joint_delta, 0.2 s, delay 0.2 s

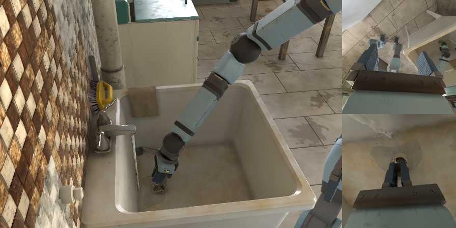R joints -1 45 -23 57 37 -35 47, 402 -699 63, 25 -25 -93, -70 -71 0, 12. L joints 80 1 -81 78 79 -96 75, 586 -104 587, 0 0 -100, 0 -100 0, 94. Torso joints 402. Camera 1007 -142 1014, -61 -49 -62, -62 78 -1

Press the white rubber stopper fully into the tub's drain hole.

R500500500501499499501488
